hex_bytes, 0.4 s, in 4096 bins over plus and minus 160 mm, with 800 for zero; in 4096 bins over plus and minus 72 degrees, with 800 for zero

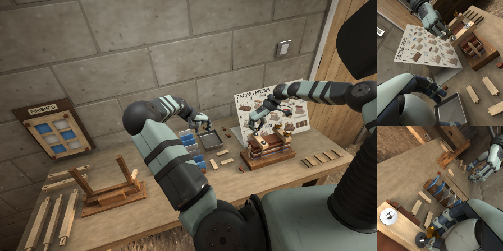R 253 594 698, 0 100 0, -100 0 -9, 7, tips 12 28 104, 20 46 105, 5 49 105, -8 36 47. L 1 560 675, 0 100 0, -82 0 -57, 41, tips 13 -12 105, 20 -66 105, 5 -66 105, -8 -34 55. Base. Camera 779, -7 61 79, 99 12 0

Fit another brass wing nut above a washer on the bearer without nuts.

81D7E483E800800800FFF8008008008008008008008008008008008008008008008008008007C8800800800800800800800800800800800800800800800
